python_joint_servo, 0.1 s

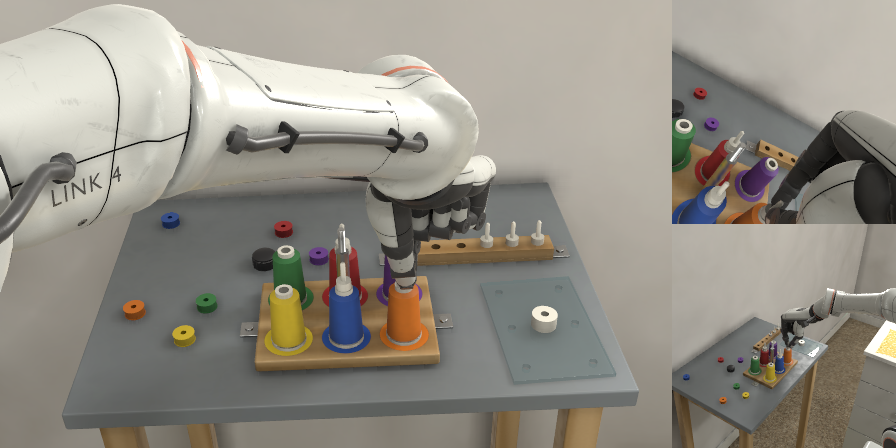R joints 30 4 112 22 31 -49, 603 -233 110, 9 -1 -100, 98 -20 9, 0, tips 22 59 175, 23 79 177, 9 64 89, -14 61 80, -31 59 72. Torso joints 342. Camera -87 -207 627, 83 6 -55, 4 -100 -5
arm.servo_j([0.528, 0.062, 1.963, 0.382, 0.538, -0.855])
arm.gripper.move(0.000)
arm.move_thumb(0.022, 0.059, 0.175)
arm.move_index(0.023, 0.079, 0.177)
arm.move_middle(0.009, 0.064, 0.089)
arm.move_ring(-0.014, 0.061, 0.080)
arm.move_little(-0.031, 0.059, 0.072)
torso.move(0.342)

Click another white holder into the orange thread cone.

arm.servo_j([0.526, 0.066, 1.965, 0.379, 0.537, -0.851])
arm.move_thumb(0.022, 0.060, 0.175)
arm.move_index(0.023, 0.078, 0.177)
arm.move_ring(-0.014, 0.061, 0.079)
